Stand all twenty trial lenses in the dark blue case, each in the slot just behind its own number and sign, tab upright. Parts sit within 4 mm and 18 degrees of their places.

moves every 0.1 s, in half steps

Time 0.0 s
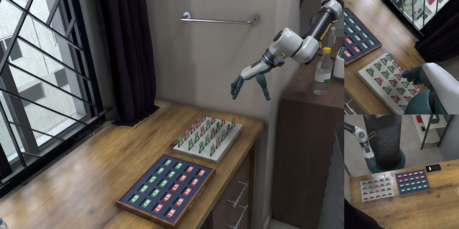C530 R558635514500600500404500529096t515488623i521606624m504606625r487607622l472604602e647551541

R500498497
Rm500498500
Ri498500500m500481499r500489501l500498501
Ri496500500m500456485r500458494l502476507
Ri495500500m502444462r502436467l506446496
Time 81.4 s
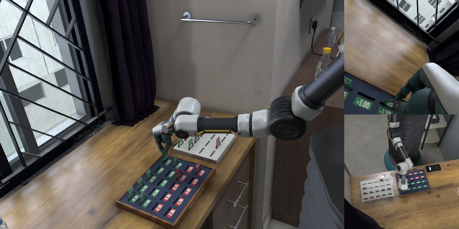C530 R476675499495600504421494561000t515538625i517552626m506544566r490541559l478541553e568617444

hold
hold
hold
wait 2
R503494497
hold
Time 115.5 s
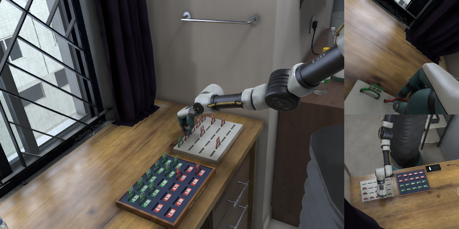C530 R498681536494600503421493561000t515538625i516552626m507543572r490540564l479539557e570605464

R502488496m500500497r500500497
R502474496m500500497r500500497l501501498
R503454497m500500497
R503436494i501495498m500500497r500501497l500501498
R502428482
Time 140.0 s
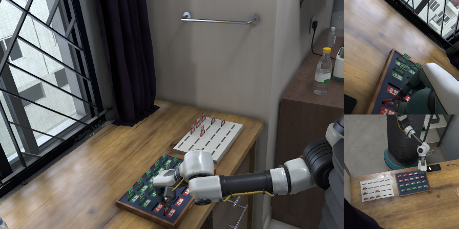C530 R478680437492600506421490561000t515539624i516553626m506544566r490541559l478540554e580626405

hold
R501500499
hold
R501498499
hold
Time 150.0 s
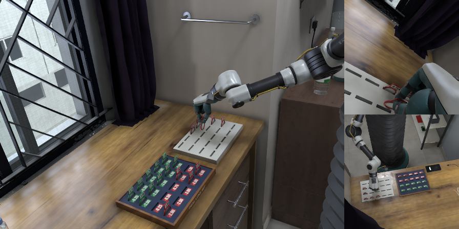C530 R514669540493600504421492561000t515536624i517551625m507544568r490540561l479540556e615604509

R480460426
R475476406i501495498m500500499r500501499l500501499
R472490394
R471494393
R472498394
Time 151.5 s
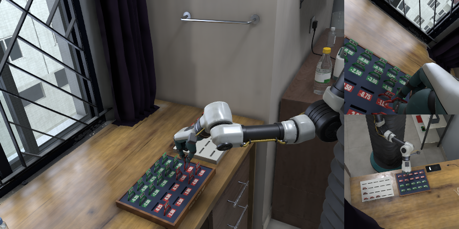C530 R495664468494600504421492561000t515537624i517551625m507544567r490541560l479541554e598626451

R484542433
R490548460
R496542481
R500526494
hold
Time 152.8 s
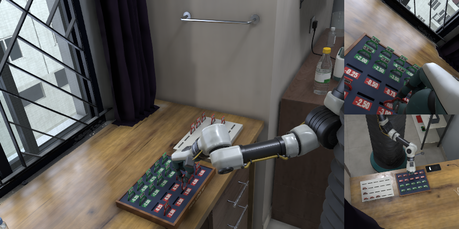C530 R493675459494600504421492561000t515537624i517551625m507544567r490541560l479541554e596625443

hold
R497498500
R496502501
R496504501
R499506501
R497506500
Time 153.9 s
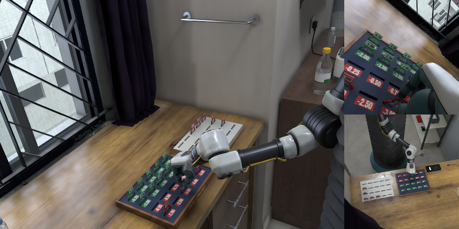C530 R491680459494600504421492561000t515537624i517551625m507544567r490541560l479541554e594625444

R501508499
hold
hold
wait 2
Rt500503499i500497499
Rt500499500i500499500
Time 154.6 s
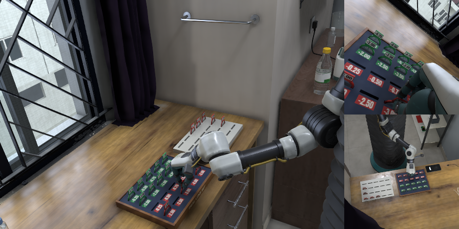C530 R491681459494600504421492561000t515537624i517551625m507544567r490541560l479541554e594625444

Rt500498500i500502500
Rt500496500i500504500
Rt500489500i498514499m500500502r500500502l500499501
Rt500488500i498517499m500500504
Rt500494501i498514499m500500506l500500502
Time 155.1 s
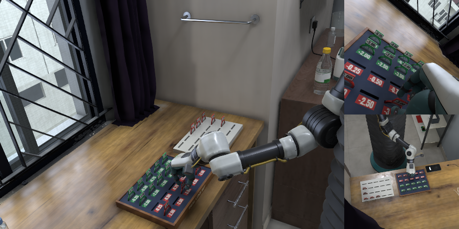C530 R491681459494600504421492561013t515526624i515564625m507544570r490541561l478540555e594625444

Rt500500501i499505500r500500502l500500502
Rt500503500r500500502
Ri500498500m500500502r500500502l500500502
R501482499r500500502
R503456500r500500502
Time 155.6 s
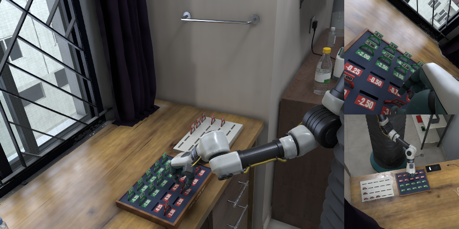C530 R491680459493600504421492561012t515528624i515566625m507544574r490541564l478540558e594625444

R507440513l500500501
R519444535r500499501
R532460563r500499501
R543474583l501499501
R549486596
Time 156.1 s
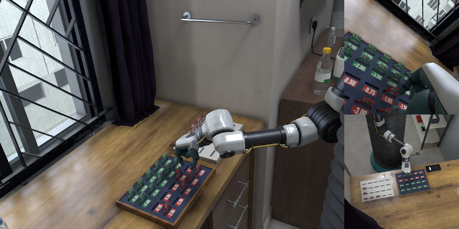C530 R498670472493600504421492561012t515528624i515566625m507544574r490540566l478540559e600627452

R549494599
R549496599
R548498598
R549498599
R549498599
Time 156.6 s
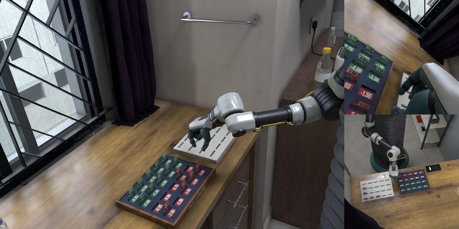C530 R509670497494600504421492561012t515528624i515566625m507544574r490540566l479539559e612625476

R549496599
R549496599
R548498598501502501500
R548498598
R548498598
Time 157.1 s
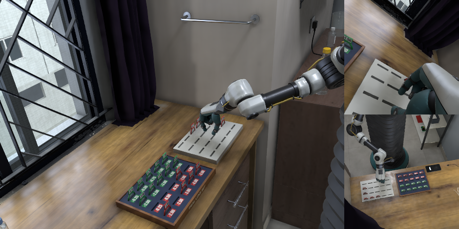C530 R521670522493600505421491561012t515528624i515566625m507544574r490540566l479539559e623611502

R548498598
R548498598
R548498601
R548498601
R548504598
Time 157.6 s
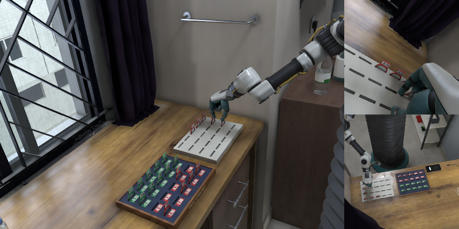C530 R533670546493600505421492561012t515528624i515566625m507544574r490540566l479539559e628589520

R543512586
R531520562
R519520535
R508512512
hold
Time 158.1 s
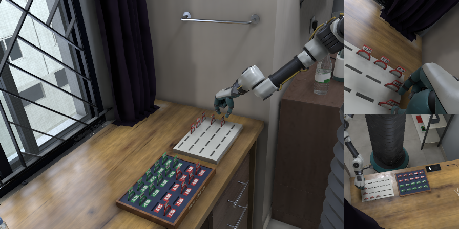C530 R538675558493600504421492561012t515528624i515566625m507544574r490540566l479539559e628587521

R500496497
hold
R500500500t500504500i500495500
R499518499
R497538497t500504500i501495500
R499534496500500497500t500504500i501494500
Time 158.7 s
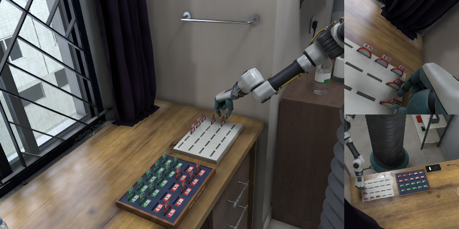C530 R538679558493600505421492561006t515531624i515561626m507544574r490540566l479539559e628593518

hold
Rt500503500i500495500
Rt500504500i500494500
R500496497
Rt500504500i501495499
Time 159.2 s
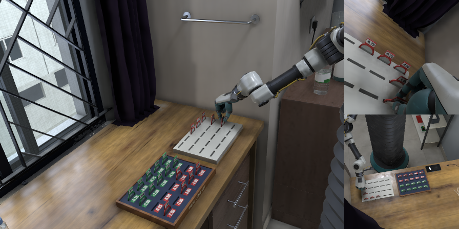C530 R538681558494600505421492561000t515537624i516554626m507544574r490540566l479539559e627595516

Rt500504500
Rt500502500i501496499
Rt500505498i501493498m500500497r500500498l500500498
R500494497r500500497
R500482497t501506498i501492497m500500497l500500497
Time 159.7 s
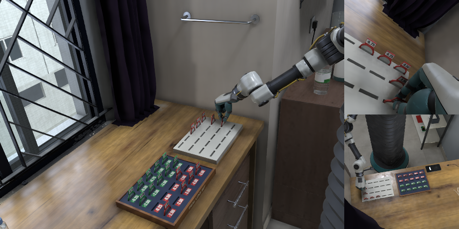C530 R538681558494600505421492561000t515537624i517552626m507544572r490540564l479540558e627595516

R500466497m500500497r500500497
R500444497m500500497r500500497l501501498
R497430491i501494498m500500497l501501498
R489430474
R479442454m500500498r500501498l500500498
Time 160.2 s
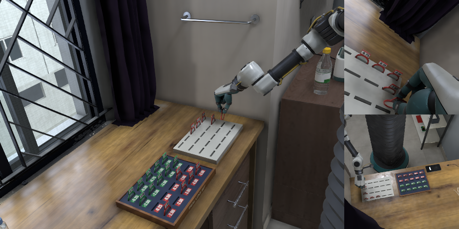C530 R537669556494600505421492561000t515538624i517552626m507544568r490540561l479540555e626579525

R468460428
R458474408
R455488397
R454494395
R451498395
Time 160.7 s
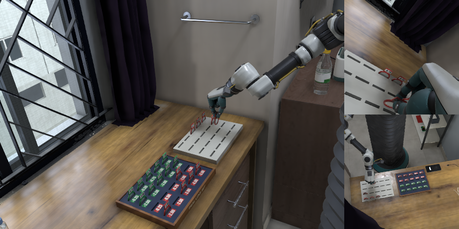C530 R528664536494600505421492561000t515538624i517552626m507544567r490541559l479540553e626587521

R448496395
R449498397
R451498395
R451498398
R451498395500500503500
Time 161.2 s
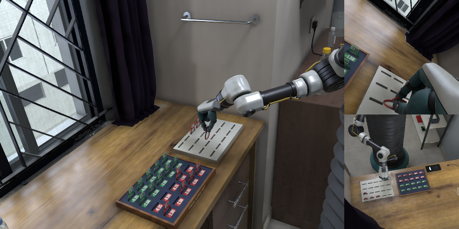C530 R516664511494600505421492561000t515538624i517552626m507544567r490541559l479540553e619614497

R451498398
R454500398
R452496399
R454498398
R452498397
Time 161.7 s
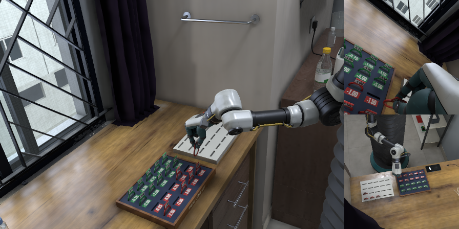C530 R504664486493600505421492561000t515538624i517552626m507544567r490541559l479540553e607626469

R452498397
R451496398
R451498398
R454502398
R456508401
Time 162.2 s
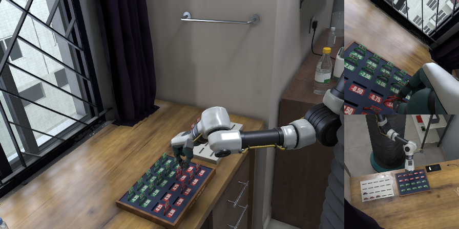C530 R492664461493600505421492561000t515538624i517552626m507544567r490541559l479540553e595625445

R463524417
R471540437
R484548463
R494544481
R500526494
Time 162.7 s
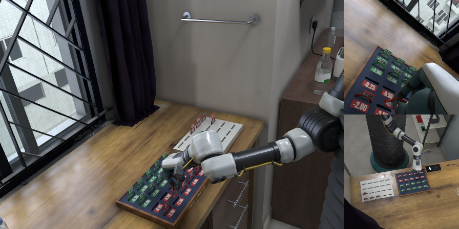C530 R485673448493600505421492561000t515538624i517552626m507544567r490541559l479540553e588622435

hold
hold
R504496499
hold
hold
R504498499
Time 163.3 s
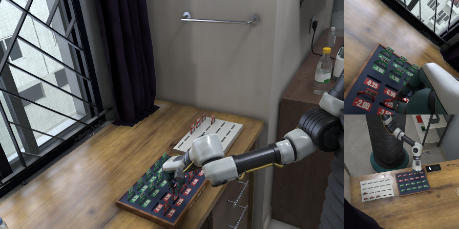C530 R486675448493600505421492561000t515538624i517552626m507544567r490541559l479540553e588622436

R506500500
R503504500
R500506500
R499508501
R499510501
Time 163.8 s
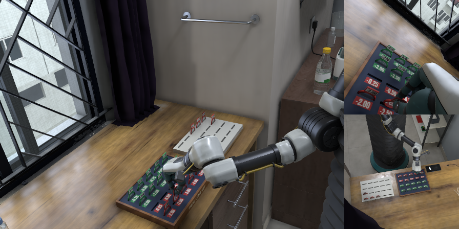C530 R485677448493600505421492561000t515538624i517552626m507544567r490541559l479540553e588622436

R500514500
R504520499
R504518499
R507520499
R501508499
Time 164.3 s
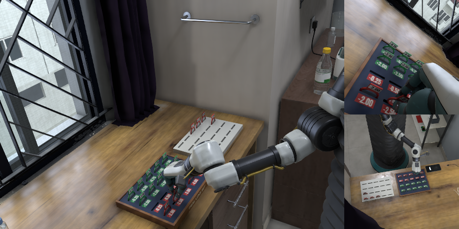C530 R486681448493600505421492561000t515537624i517552626m507544567r490541559l479540553e588622436

hold
hold
hold
R501492499
R501488499
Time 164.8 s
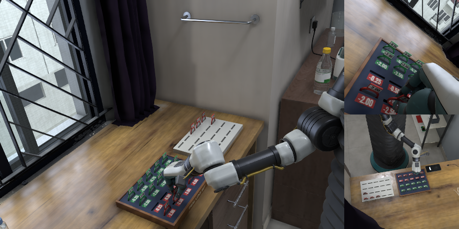C530 R486680448493600505421492561000t515537624i517552626m507544567r490541559l479540553e588622436

R501488499
hold
R501494499
hold
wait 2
R499496496510500493500
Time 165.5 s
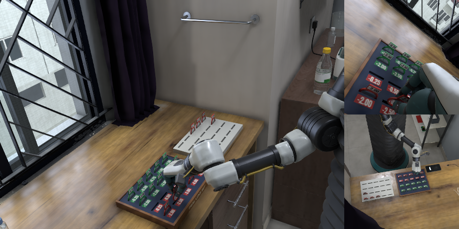C530 R486680448493600505421492561000t515537624i517552626m507544567r490541559l479540553e588622436

R496496493519500488500
R495498491517500489500
R497504497
R499506501
R500506503
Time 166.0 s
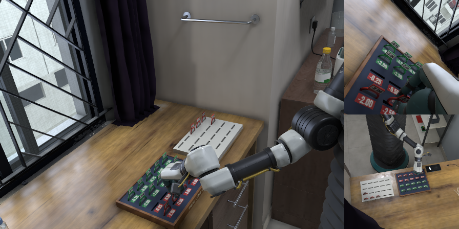C530 R485681448499599514421491561000t515537624i517552626m507544567r490541559l479540553e583619434

R500508500
R503512497
R503512497
R503512497
hold
